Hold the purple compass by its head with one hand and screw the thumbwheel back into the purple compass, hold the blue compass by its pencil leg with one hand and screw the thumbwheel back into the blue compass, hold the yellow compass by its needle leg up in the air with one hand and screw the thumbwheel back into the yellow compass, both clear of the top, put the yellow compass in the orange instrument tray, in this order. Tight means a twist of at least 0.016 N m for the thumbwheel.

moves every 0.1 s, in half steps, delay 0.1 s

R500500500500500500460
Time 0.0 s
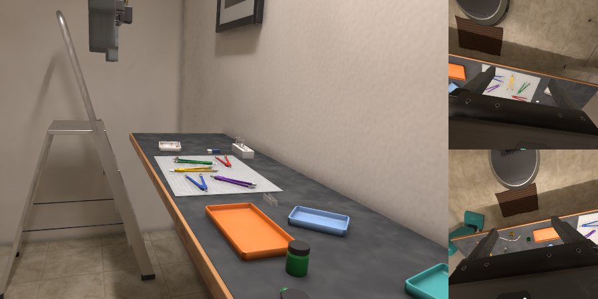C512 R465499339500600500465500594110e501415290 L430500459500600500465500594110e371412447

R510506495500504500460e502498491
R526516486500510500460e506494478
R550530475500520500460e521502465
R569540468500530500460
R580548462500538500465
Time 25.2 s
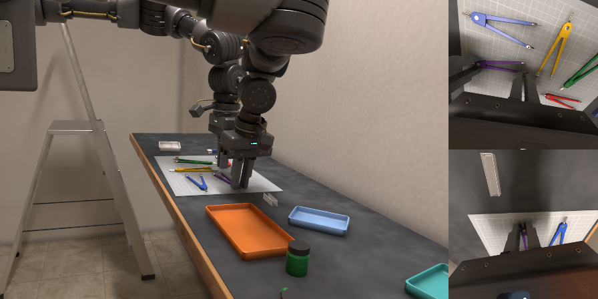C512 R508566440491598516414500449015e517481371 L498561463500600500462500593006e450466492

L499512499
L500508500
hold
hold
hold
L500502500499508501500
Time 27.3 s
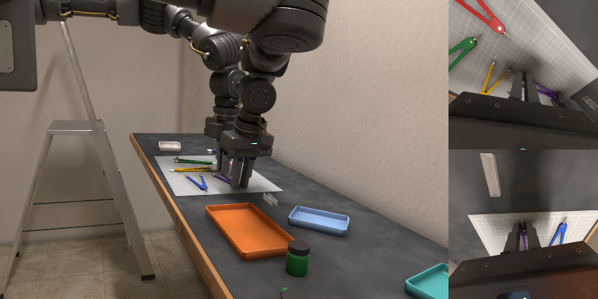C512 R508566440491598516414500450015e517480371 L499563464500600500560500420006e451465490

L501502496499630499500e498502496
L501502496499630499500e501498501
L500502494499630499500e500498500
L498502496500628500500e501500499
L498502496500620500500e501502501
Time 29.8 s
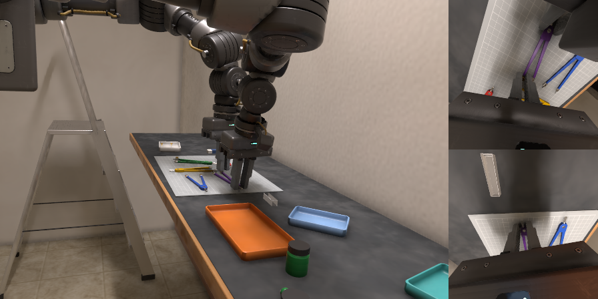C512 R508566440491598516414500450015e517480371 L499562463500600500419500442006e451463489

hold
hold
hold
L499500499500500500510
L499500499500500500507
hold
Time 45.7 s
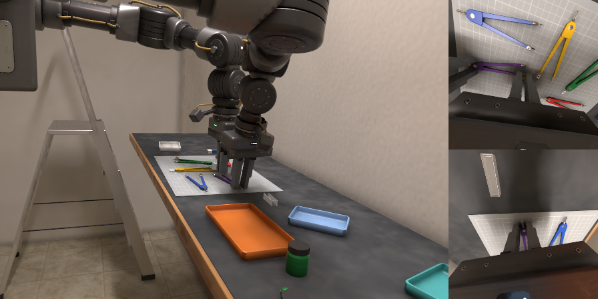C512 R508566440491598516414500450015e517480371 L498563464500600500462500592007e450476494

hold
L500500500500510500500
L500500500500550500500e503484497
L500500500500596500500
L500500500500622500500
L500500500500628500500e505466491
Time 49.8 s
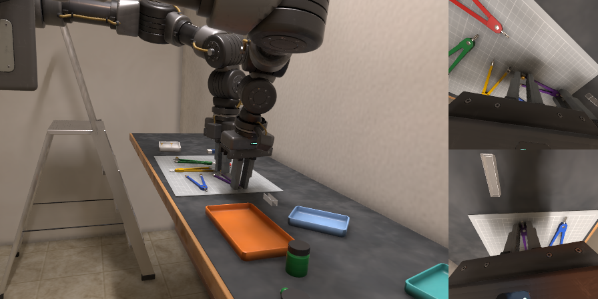C512 R508566440491598516414500450015e517480371 L499563464500600500573500432014e450472493

L500500500500370500500e500502500
L500500500500370500500e501498499
L499500499499372501500e500502500
L500498500499370501500e500500500
L500500500500370500500e501500499
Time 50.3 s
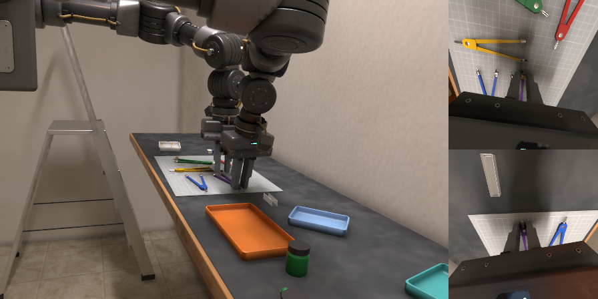C512 R508566440491598516414500450015e517480371 L499563463500600500593500536014e450472493

L500500500501370501500e500500494
L500498500500372500500e500498500
L500500500500372500500e500502500
L499500501500370500500e499500501
L500500500500378500500
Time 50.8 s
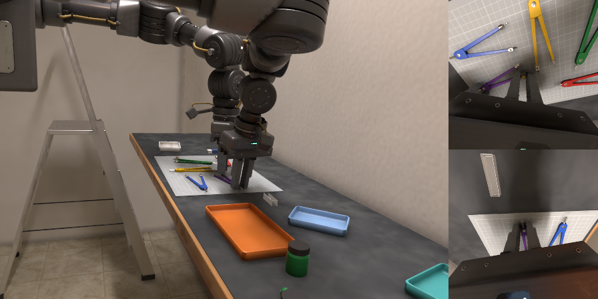C512 R508566440491598516414500450015e517480371 L499564463500600500508500600014e450472493

L500500500500420500500
hold
hold
hold
L500498500500500500486
hold
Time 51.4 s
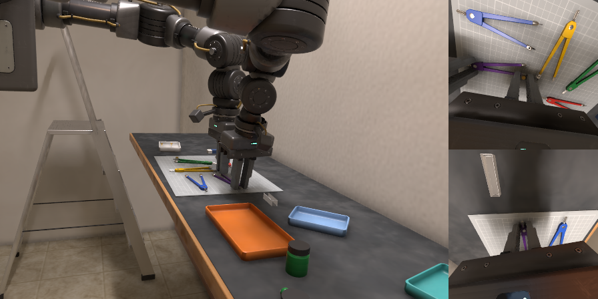C512 R508566440491598516414500450015e517480371 L499564463500600500462500593013e450474493

hold
L500500500
L500500500500508500500
L500500500500550500500
L499500499500596500500
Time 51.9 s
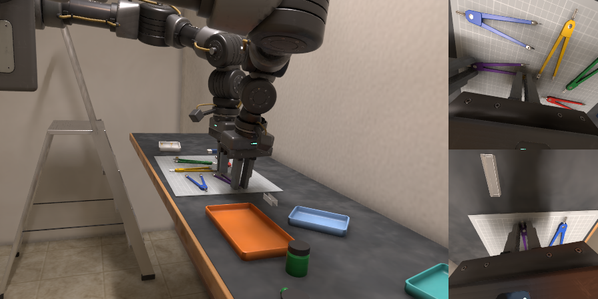C512 R508566440491598516414500450015e517480371 L499563464500600500467500594006e450474493

L499500499500622500500e504466493
L499500499500628500500
L499500499500630500500
L500500500500628500500
L500500500500630500500
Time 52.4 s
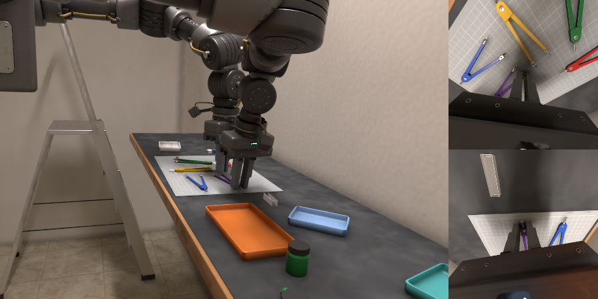C512 R508566440491598516414500450015e517480371 L498563463500600500565500576006e451467491

L500500500500630500500e501490496
L500500500500628500500e501500501
L500500500500630500500e500506503
L500500500500630500500e502504504
L500500500500630500500
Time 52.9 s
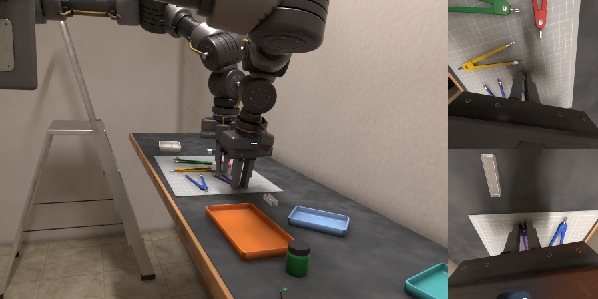C512 R508566440491598516414500450015e517480371 L498563463500600500597500474006e451464490

L500500500500630500500e501494501
L500500500500630500500e502500504
L499500501499628499500e498504509
L499500501499628499500e497502506
L499500501500630500500e500500503
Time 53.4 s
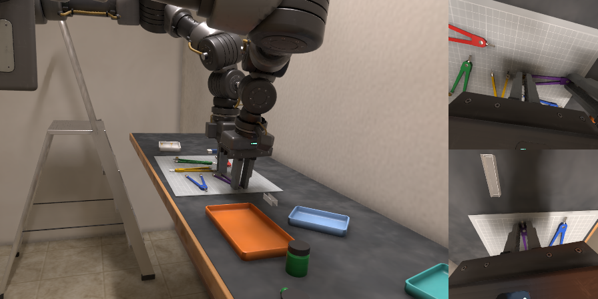C512 R508566440491598516414500450015e517480371 L498563464500600500519500402006e451464490

L500500500500628500500e500500497
L500500500500628500500e500500500
L500500500500622500500e500500497
L500500500500580500500
L500500500500534500500
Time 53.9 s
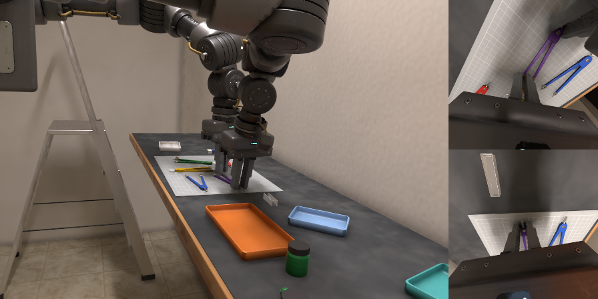C512 R508566440491598516414500450015e517480371 L498563464500600500423500436006e451464491

hold
L500500500
hold
L500500500500500500510
L500500500500500500507
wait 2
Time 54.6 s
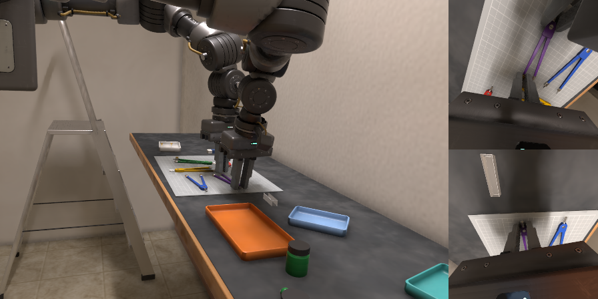C512 R508566440491598516414500450015e517480371 L498564464500600500419500442011e451464490

L500500500500474500500
L500500500500426500500
L500500500500388500500
L500500500500372500500
L499500499500370500500
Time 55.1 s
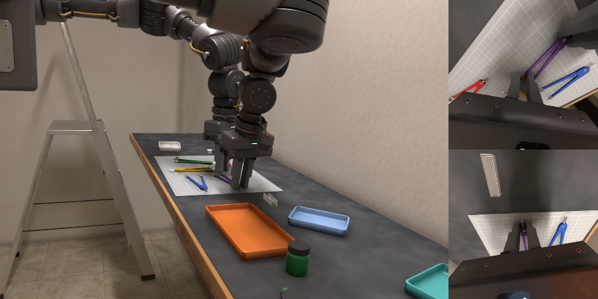C512 R508566440491598516414500450015e517480371 L498564464500600500450500413013e451467491

L499500501500370500500e498522509
L500500500500372500500e500514503
L500500500500372500500e503504500
L499500499500370500500e500500500
L500500500500370500500e500498500
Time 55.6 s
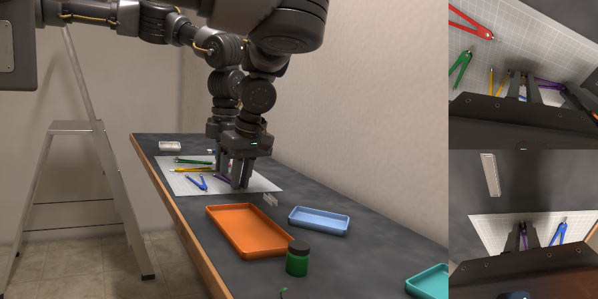C512 R508566440491598516414500450015e517480371 L498564464500600500556500417013e450472493

L500500500500370500500e501500499
L500500500500370500500e501502499
L500498500500370500500e500500500
L500500500500372500500e499498499
L500500500499370501500e499498499
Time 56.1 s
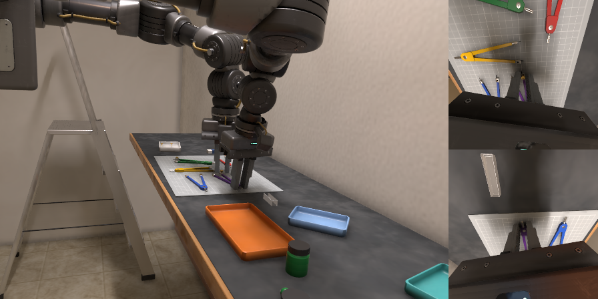C512 R508566440491598516414500450015e517480371 L498564464500600500599500515013e450472493

L500498500499372501500e501502499
L499500499500370500500e500502500
L499500499500370500500e503500500
L500500500500370500500
L500500500500370500500e497520503
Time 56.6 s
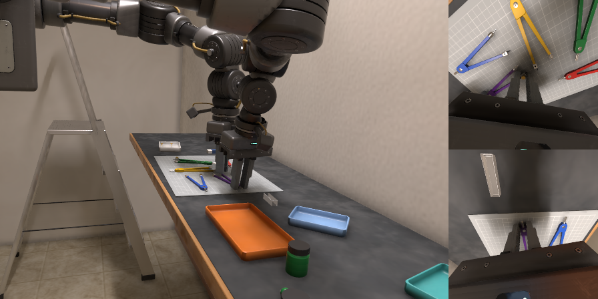C512 R508566440491598516414500450015e517480371 L498564463500600500530500595013e450472493

L500500500500398500500
L500500500500446500500
hold
hold
hold
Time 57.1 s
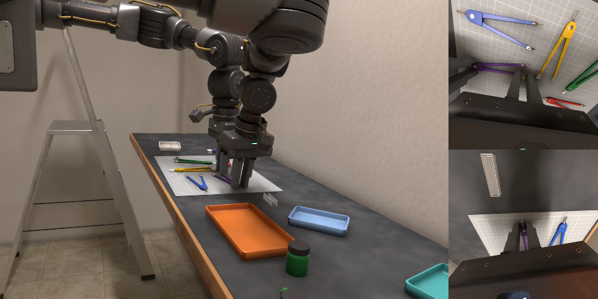C512 R508566440491598516414500450015e517480371 L498564463500600500462500592013e450475493

L500500500500500500486
hold
hold
hold
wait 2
L500500500500528500500
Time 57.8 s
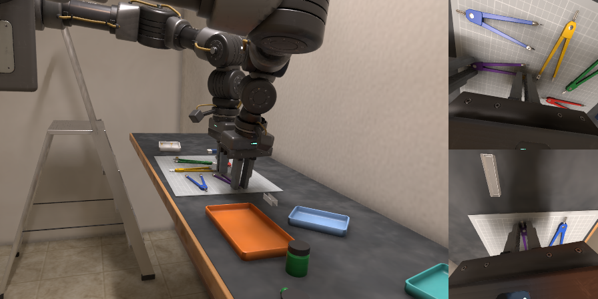C512 R508566440491598516414500450015e517480371 L498564464500600500462500592007e450475493

L500500500500574500500
L500500500500612500500e501472496
L500500500500626500500
L500500500500628500500
L500500500500628500500e504462487
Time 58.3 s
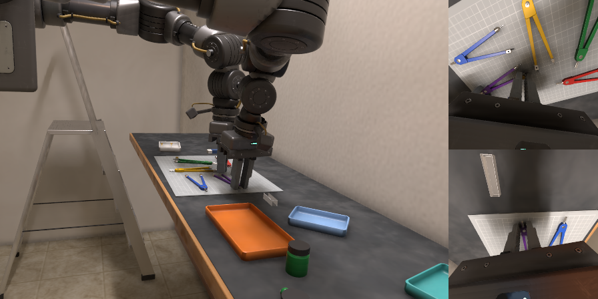C512 R508566440491598516414500450015e517480371 L498564463500600500537500593006e450471493

L499498501500628500500
L499500501500630500500e502474491
L500500500500628500500e501492496
L500500500501630499500e500500500
L501500501501628499500e501496501
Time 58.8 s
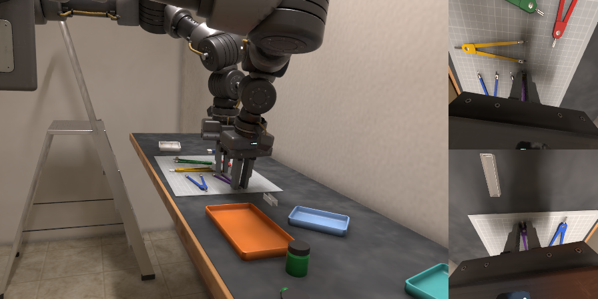C512 R508566440491598516414500450015e517480371 L498564463500600500600500507006e451465490

L500500500500628500500e501498501
L500500500500630500500e500502500
L500500500500630500500e500502500
Re501492501 L500498500500630500500e501500501
L500500500500630500500e501500501
